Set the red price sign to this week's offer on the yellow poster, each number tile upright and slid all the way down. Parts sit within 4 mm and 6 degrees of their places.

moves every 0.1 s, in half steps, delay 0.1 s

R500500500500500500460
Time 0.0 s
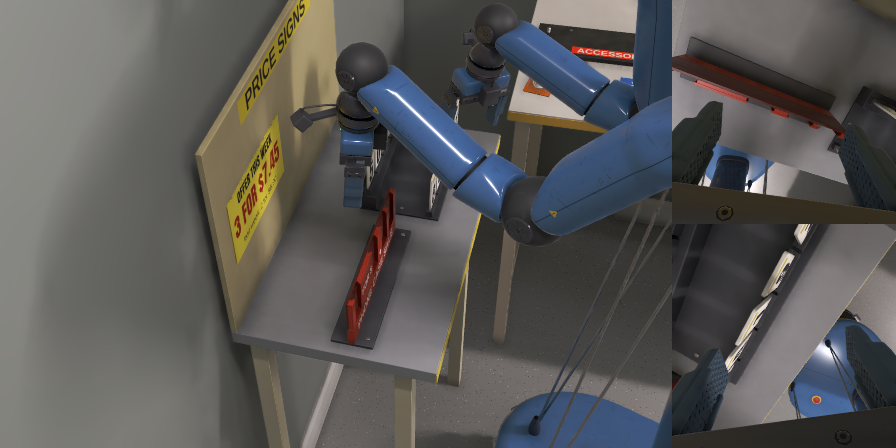C545 R550783596484599506590512541094e619742542 L496755528492599508506493600094e559726477

R490492497498512504460 L496502488502498503500
R474482492494530509460 L492506469506494508500
R457472482488548514500 L489512446508490511500
R444462472482566519460 L489516426512486513500
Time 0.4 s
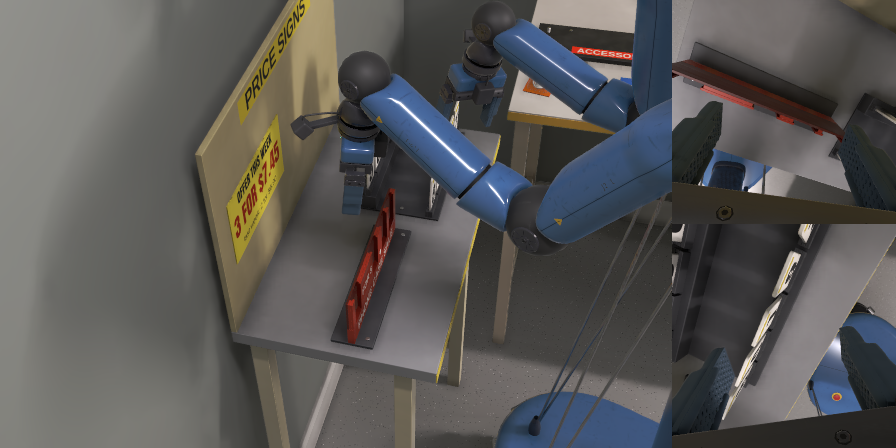C545 R546781595481598506595517526078e619742543 L494756524487599511504490599094e560728474

R436456465476576521460 L495518414512482516500
R437458460470578520471 L500518410509482516500
R442464456466578518500 L505518411508482514500
R446468455462578513500 L514518412508482514500
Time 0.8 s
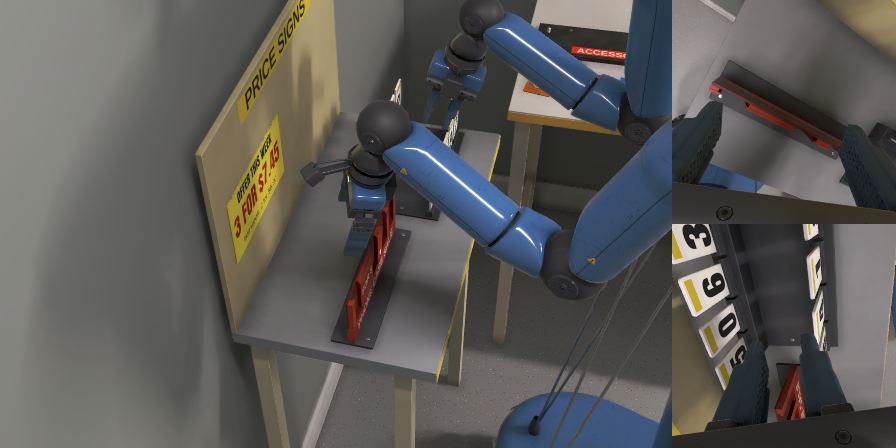C545 R532772587468595502589530467028e616743546 L493760505475595516493481598094e570736461

R448470451459576508500 L521518414507484512500
R451472449458574507500 L526518415504484509500
R455476444455574504500 L532522416503482508500
R460480440452572499500 L537522417503482508500
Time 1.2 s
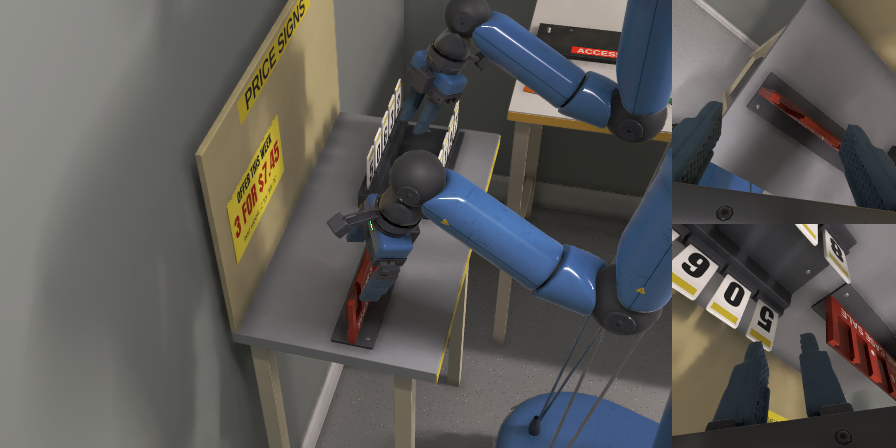C545 R521766576461592493553516417028e612743549 L498764486465592517482475595094e585742450

R463484438449572496500 L543522420504482505500
R466488435448572491500 L549524426502482503500
R469490436449570486500 L554528429501482502500
R473492435448570481500 L558530431500482500500
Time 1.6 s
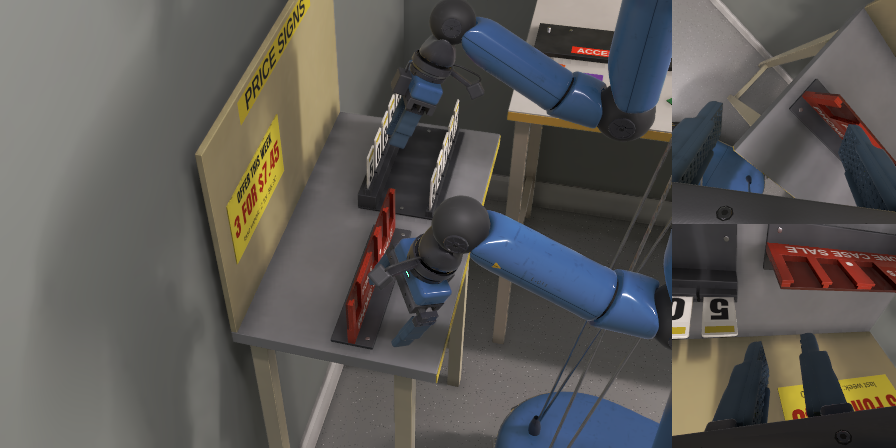C545 R513762561458589481501480402028e608743551 L508769468459590514470472591094e603743443

R477496432449568476500 L563530437500482500500
R480500430450568470500 L568532441500482497500
R485504426450568467500 L573534445499482496500
R489506426452568463500 L579536448500482493500
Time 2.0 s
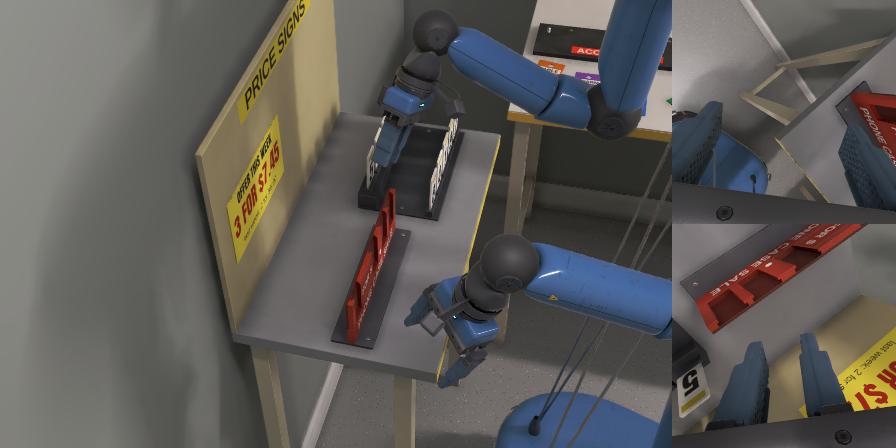C545 R508762546463587468448452430028e603743552 L523776454459591509457471586094e623740441

R493510428455568456500 L573532460500484493500
R496512428457568452500 L560526473501488494500
R499516426460568447500 L537516482499492496500
R502518426465568444500 L515508494
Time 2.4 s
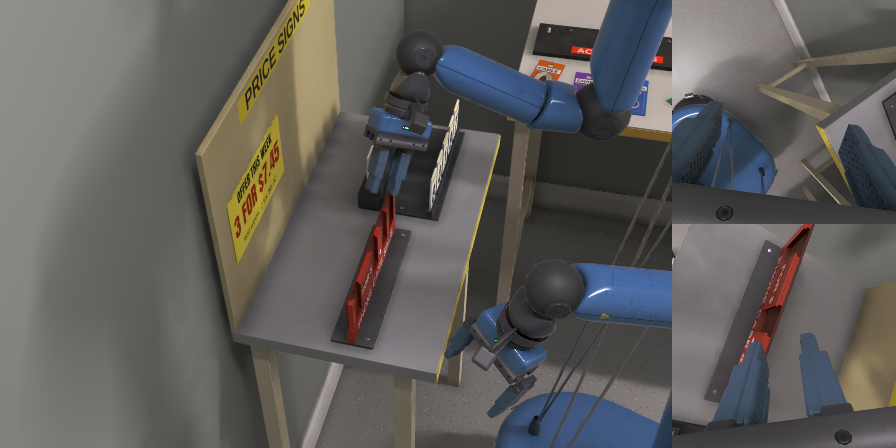C545 R507765530472586456409462483028e598742552 L538783446462592506447473580094e639734443

R506518435471560449500 L502502499
R507514450479546458500
R504508469487528472500
hold
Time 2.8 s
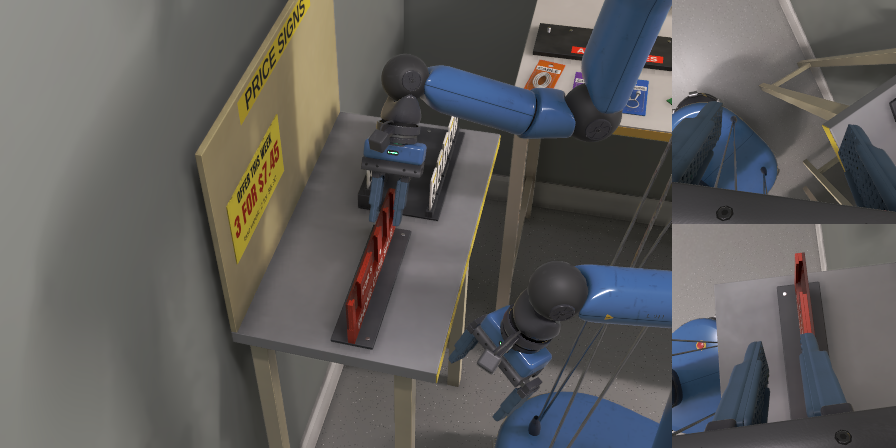C545 R508768516484584449404497526028e594742550 L538783446462593505446474580094e640734444

R503500500499502498500
R501500502
hold
B500498500
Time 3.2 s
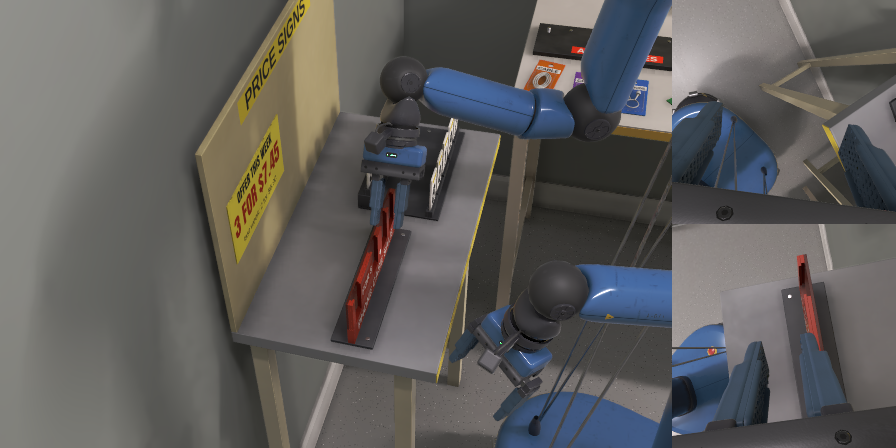C545 R508768516485584448404500529028e594742550 L538783446462593505446474580094e640734444

B498491500
B497482500
B495473501
B494466501
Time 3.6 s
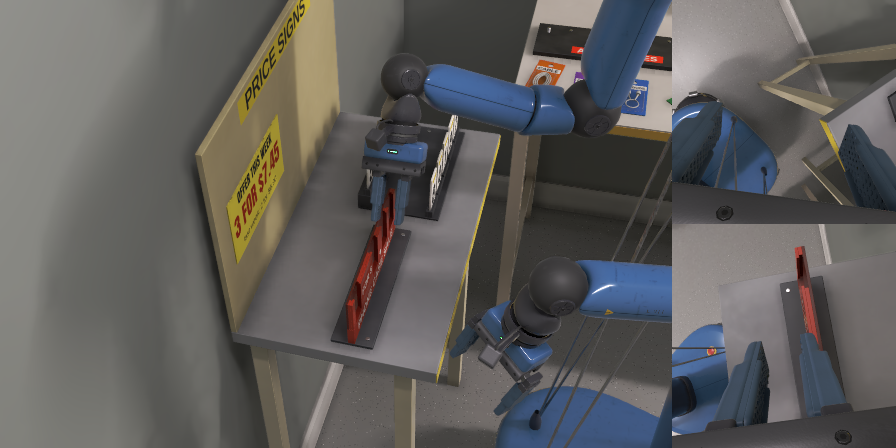C545 R509768520485584448404500528028e594742554 L539784450463593505446474580094e641734447

B493459501
B492455501
B492453501
B492452501
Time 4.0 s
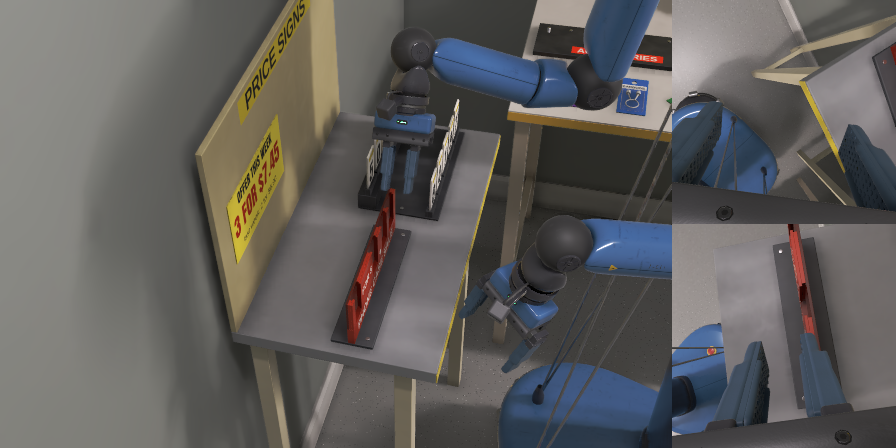C545 R514768539485584448404500528028e599742571 L545783469462593504446474580094e646734465

B492452501
B492455502
B492459501
B493464501
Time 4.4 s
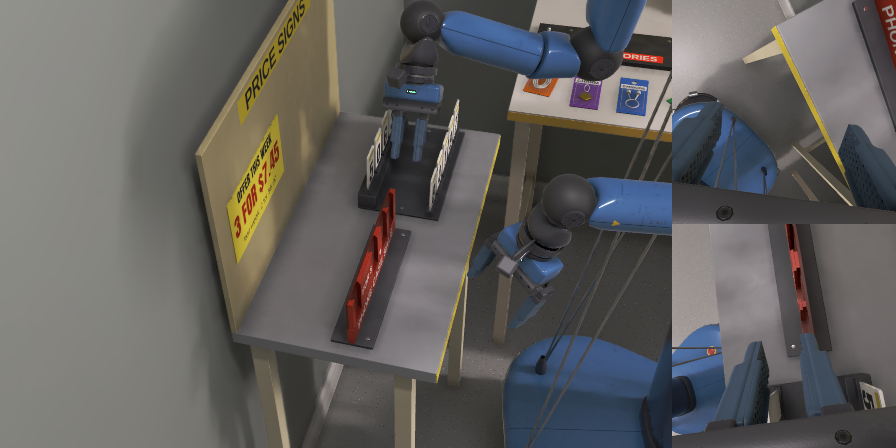C545 R519768559485584448404500528028e604742592 L550783489462593504446474580094e651734485

B495470501
B496477501
B497486500
hold
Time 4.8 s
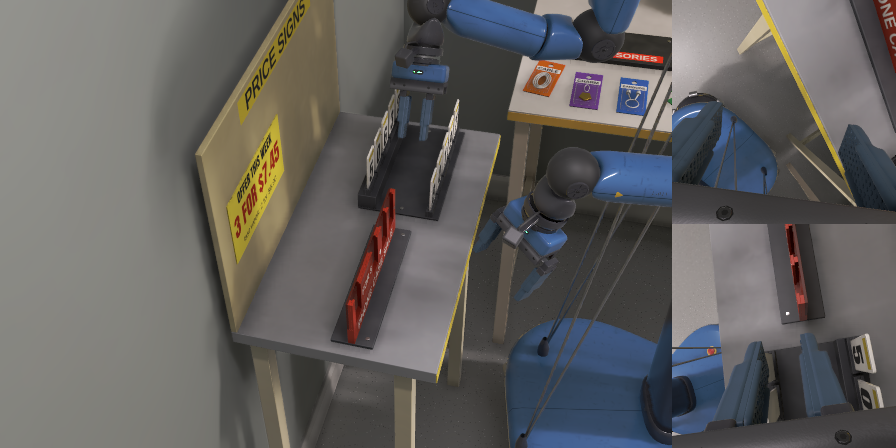C545 R522768571485584448404500528028e607742605 L553783502462593504445474580094e655734499

hold
hold
hold
hold
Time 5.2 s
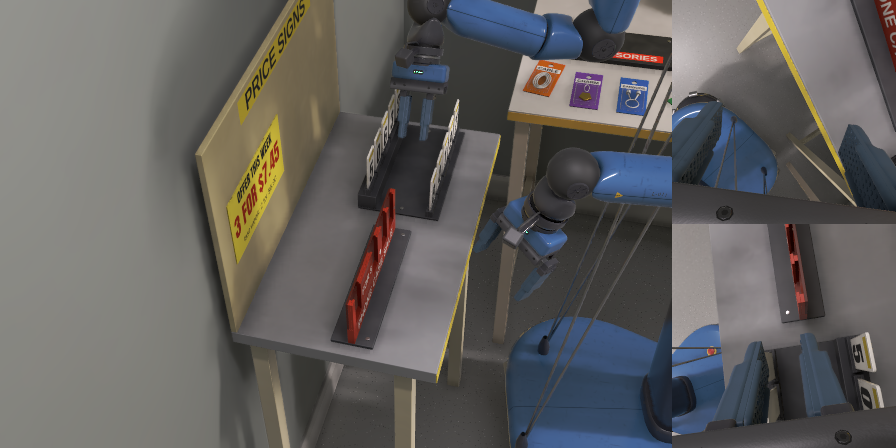C545 R522768570485584448404500528028e608742606 L553783501462593504445474580094e655734500

hold
R487504509 B500500500
R471508511
R453514514
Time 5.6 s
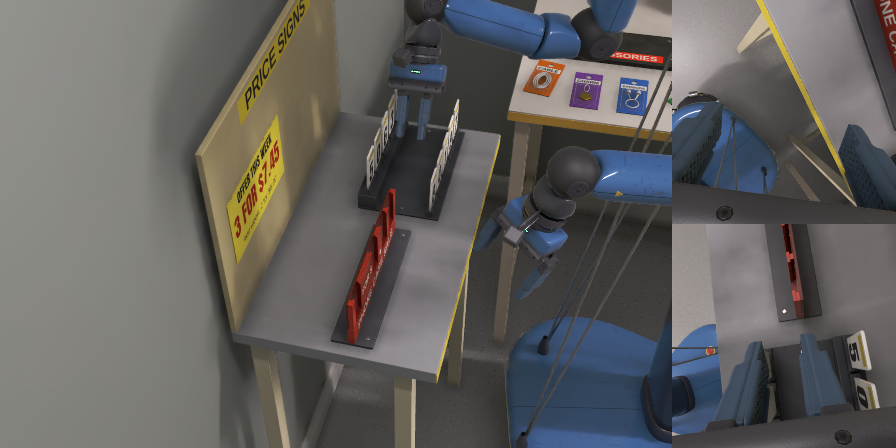C545 R520769572485584448404500528028e607742606 L553783502462593504445474580094e655734500

R441518518
R439518522500502500500
R447514522
R459510518
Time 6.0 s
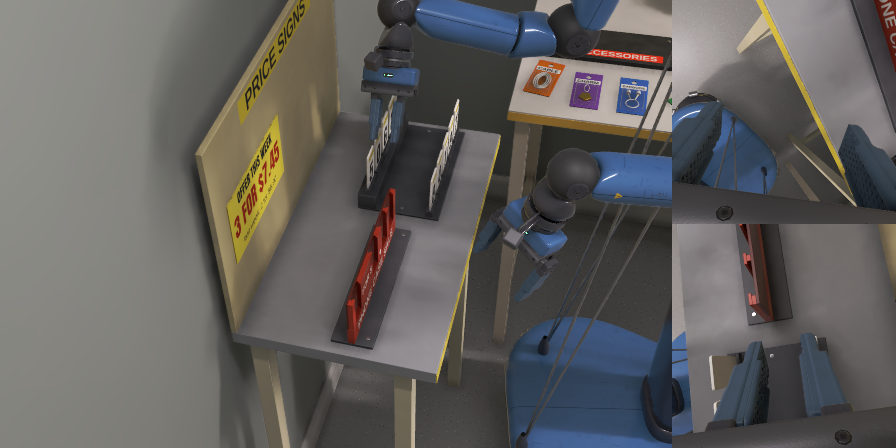C545 R508773576485584448404500528028e597739607 L553783501462593504445474580094e655734500

R472508513
R486504505
hold
hold
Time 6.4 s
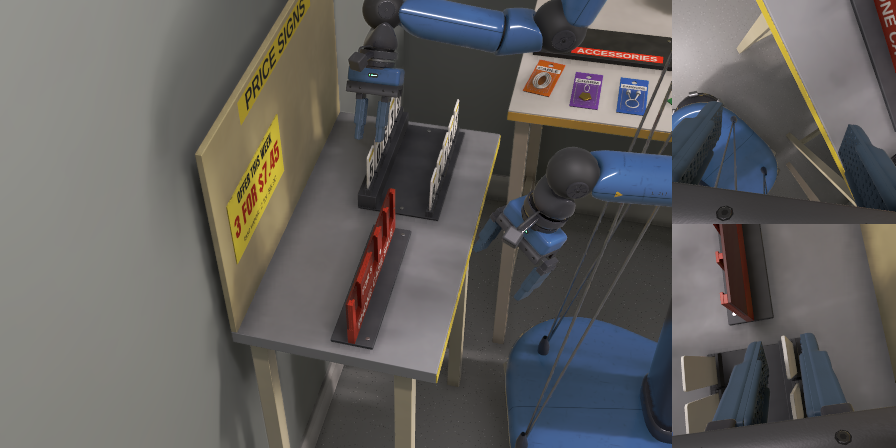C545 R503775578485584448404500528028e591737608 L553783501462593504445474580094e655734500

hold
R502514499500500500487
R500530497
R500536497
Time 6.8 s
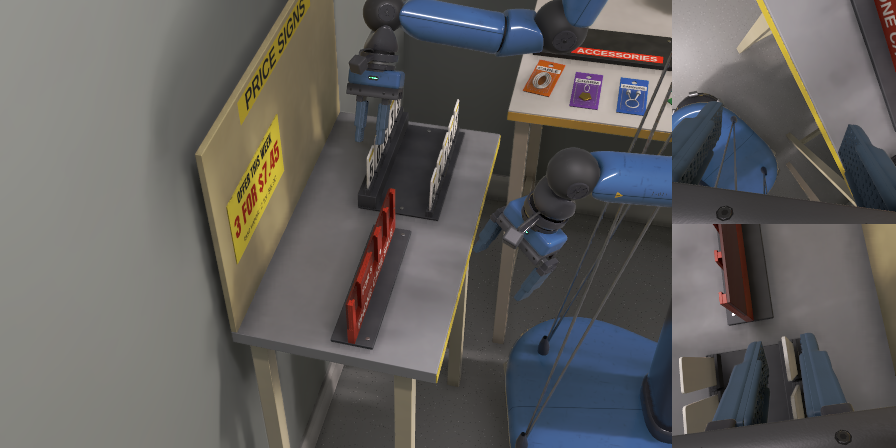C545 R503777578485584448404500528028e591737607 L553783501462593504445474580094e655734500

R500536497
R500530497
R500520500
R500510500
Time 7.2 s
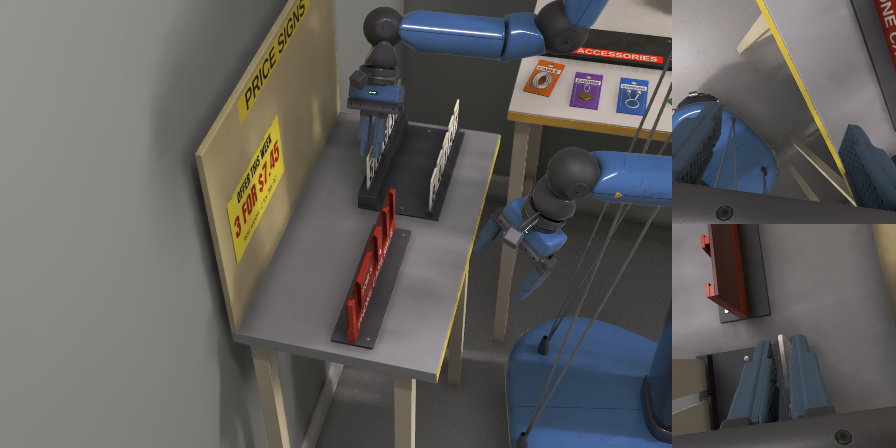C545 R503784577485584448404500528015e591738607 L553783501462593504445474580094e655734500

hold
hold
R500500500500500500485
hold
R500498500
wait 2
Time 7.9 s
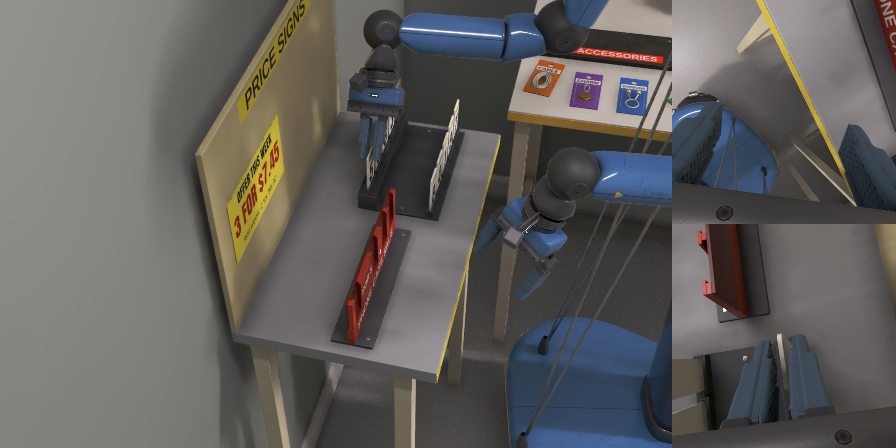C545 R503785577485584448404500528015e591738607 L553783501462593504445474580094e655734500

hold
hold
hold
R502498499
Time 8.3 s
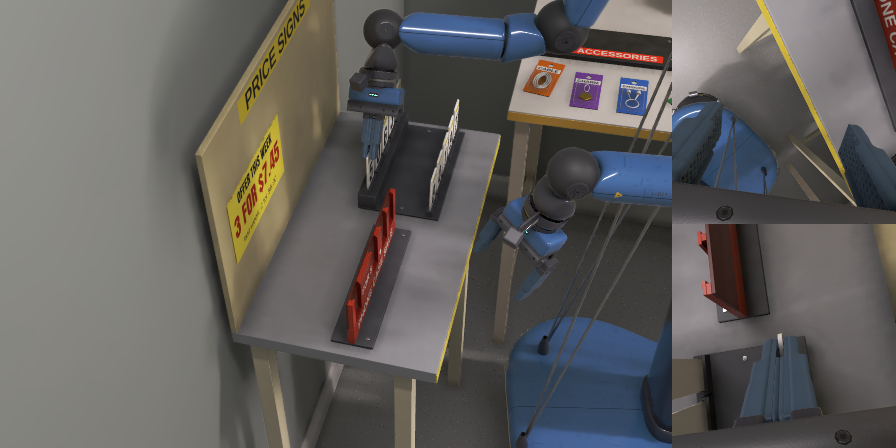C545 R502785577485584448404500528002e591738607 L553783501462593504445474580094e655734500

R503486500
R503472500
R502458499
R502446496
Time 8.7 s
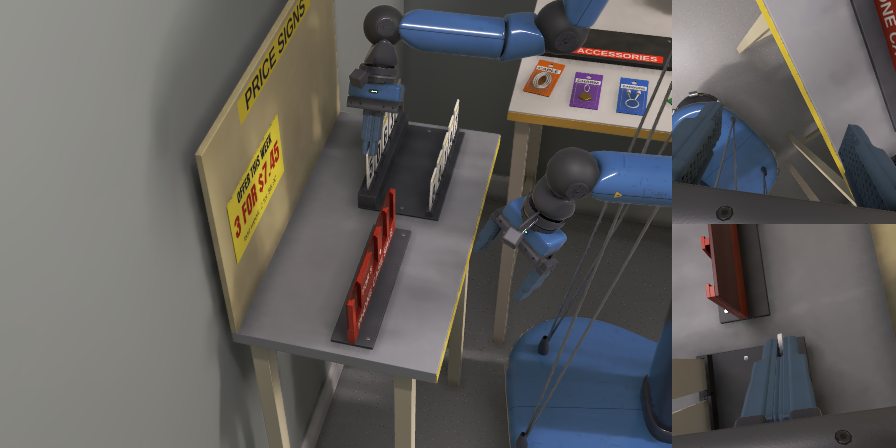C545 R503782577485584448404500528003e592738607 L553783501462593504445474580094e655734500

R513438483
R523438463
R526452438
R525466417
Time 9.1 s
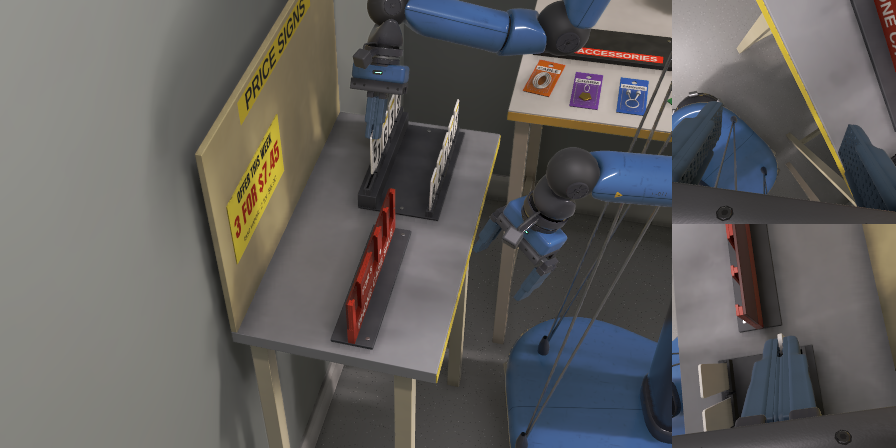C545 R505769573485584448404500528002e592738606 L553783501462593504445474580094e655734500

R518484410
R511498417
R505502436
R504502458
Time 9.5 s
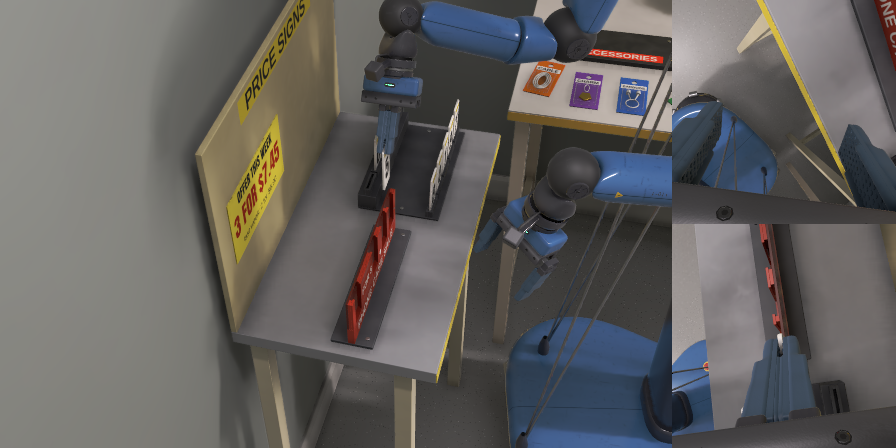C545 R509765555485584448404500528002e593738601 L553783501462593504445474580094e655734500

R502500479
hold
hold
hold
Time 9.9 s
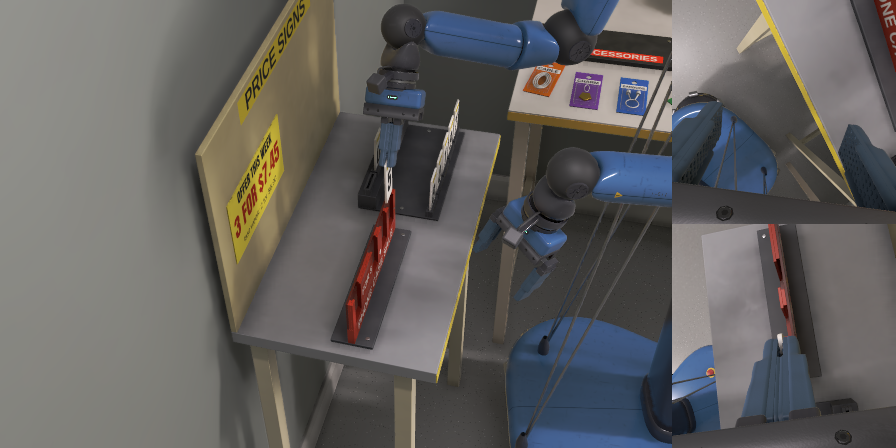C545 R510765549485584448404500528002e593738599 L553783501462593504445474580094e655734500

R500500500
R498504501
R498510501
R500512503
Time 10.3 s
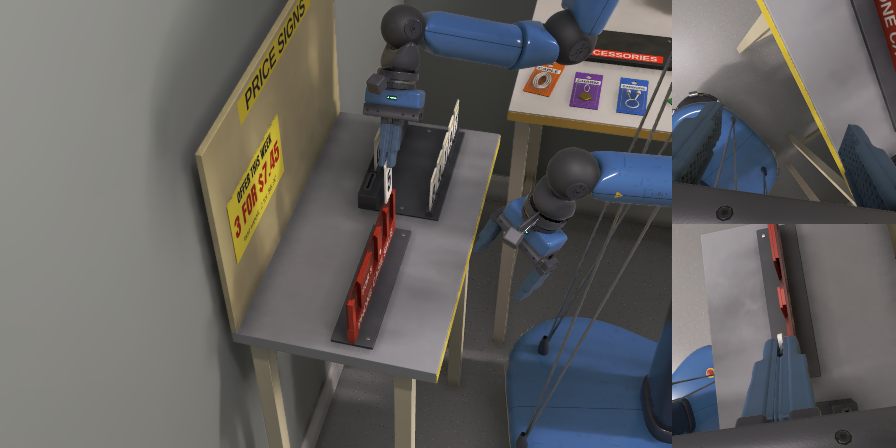C545 R510766549485584448404500528002e593738599 L553783501462593504445474580094e655734500

R501510502
R500510500
R500510500
R500508500
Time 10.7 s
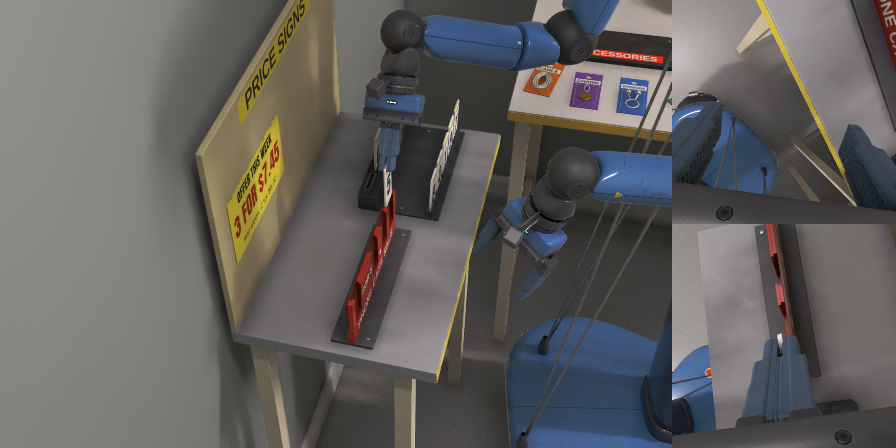C545 R510768549485584448404500528002e594738599 L553783501462593504445474580094e655734500

hold
hold
R500516500
R500532500
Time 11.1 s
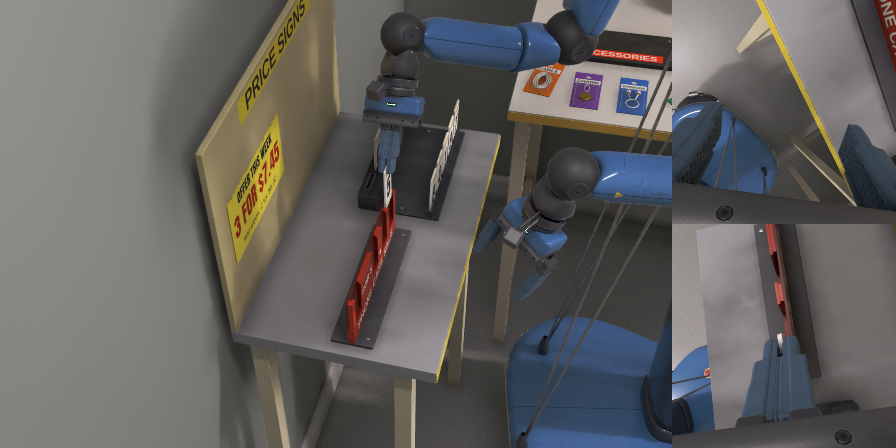C545 R509769549485584448404500528002e594738600 L553783501462593504445474580094e655734500

R502542499
R503544500
R501538502
R500530500
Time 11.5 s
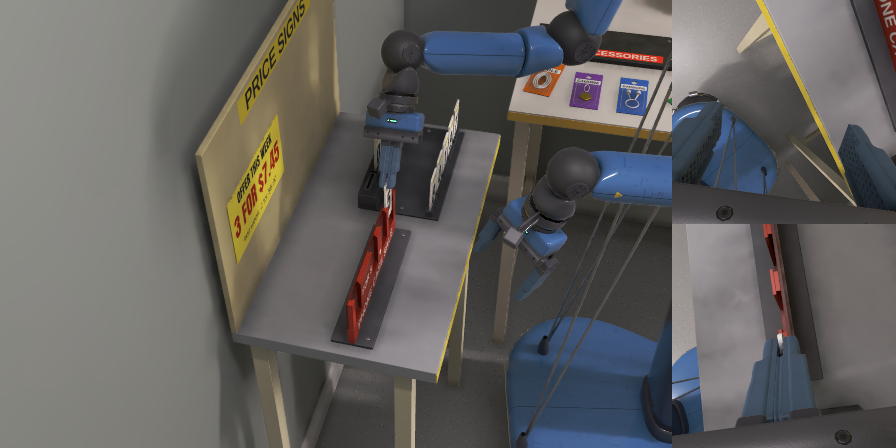C545 R510779549484584448404500528002e595739600 L553783501462593504445474580094e655734500

R500522500
R502514499
R502508499
hold
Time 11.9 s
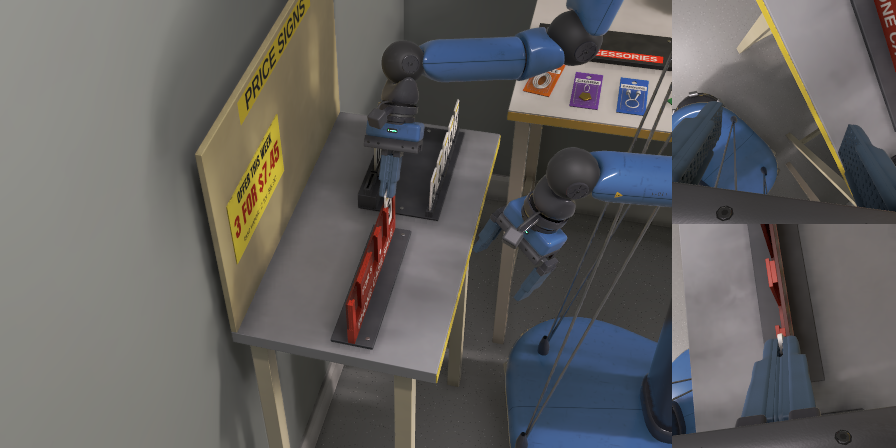C545 R510783549485584448404500528002e596739600 L553783501462593504445474580094e655734500

hold
R500502500500500500513
hold
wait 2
R500498500
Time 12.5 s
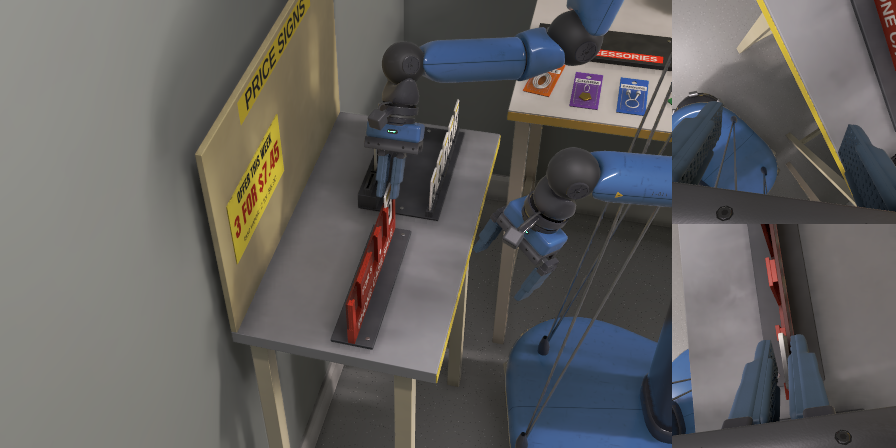C545 R510784549484584448404500528015e596739600 L553783501462593504445474580094e655734500

hold
R502488503500500500512
R505472506
R513462518
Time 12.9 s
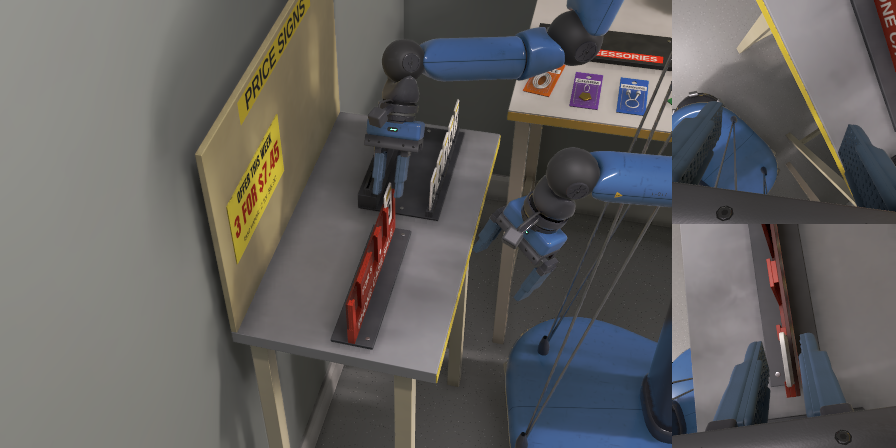C545 R510782550485584448404500528027e596739600 L553783501462593504445474580094e655734500

R529462536
R545476554
R554500567
R558520572497500500500
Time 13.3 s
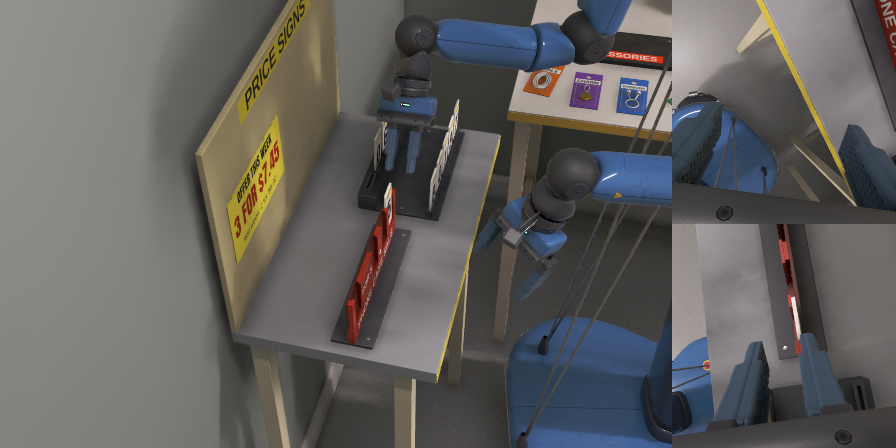C545 R517775559484584448404500528027e602741603 L553783501462593504445474580094e655734500

R558528572
R555528568
R550526560500500500500
R540520550
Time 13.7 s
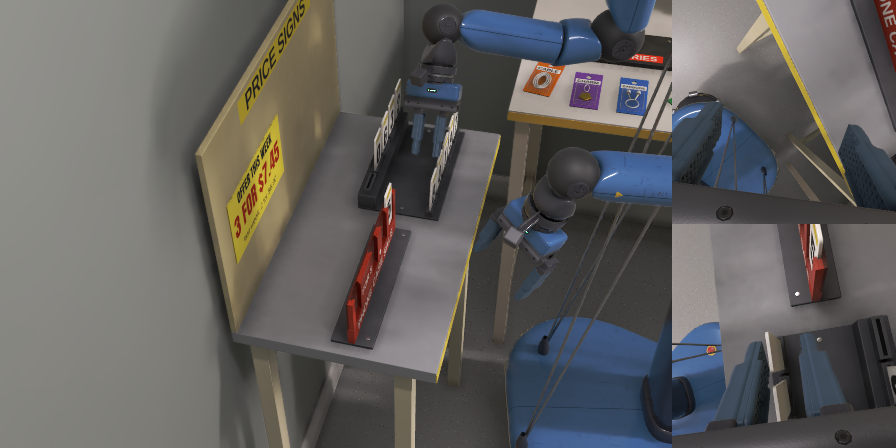C545 R530781574484583447404500529027e617743607 L553783501462593504445474580094e655734500

R530514537500500500500
R518508521
R507504510
hold
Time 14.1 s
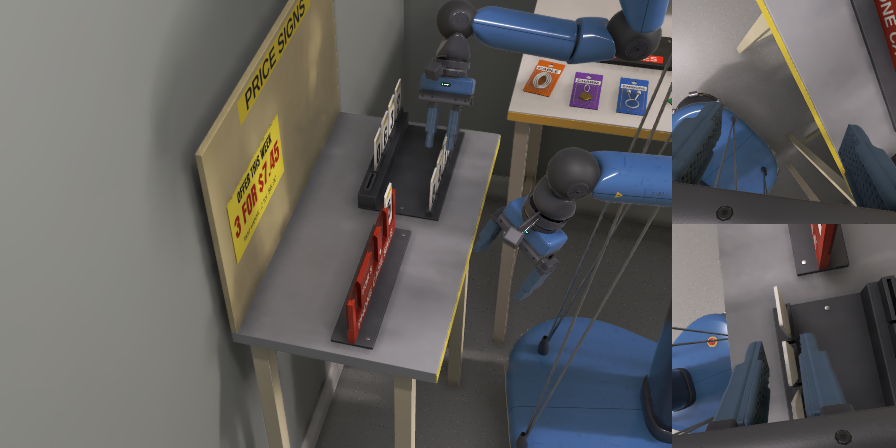C545 R535784581484583446404500529027e624743607 L553783501462593504445474580094e655734500

hold
hold
R500512500500502500488
R500526500
R500530500
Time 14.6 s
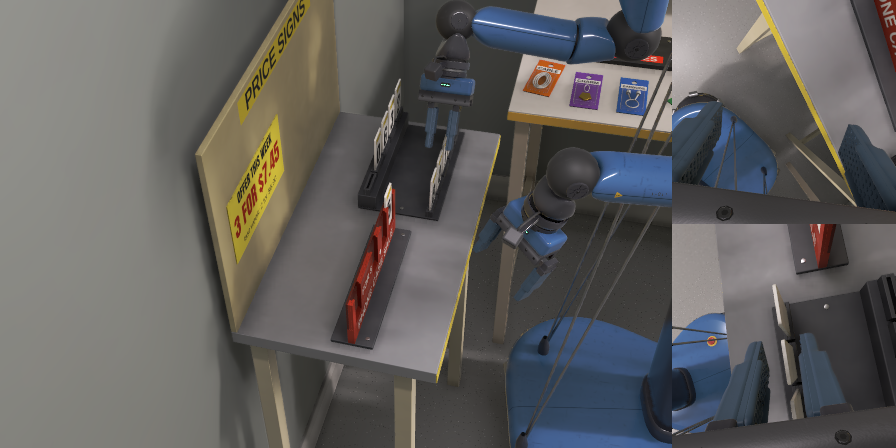C545 R535785582484583447404500529027e624743607 L553783501462593504445474580094e655734500

R500528500
R500524500
R500518500
R500508500
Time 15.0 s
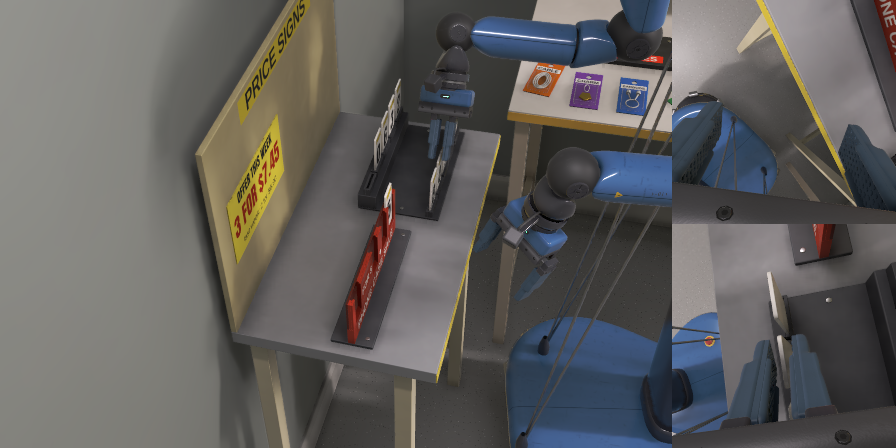C545 R535791582484583447404500529015e625743607 L553783501462593504445474580094e655734500

hold
hold
R500500500500500500485
hold
hold
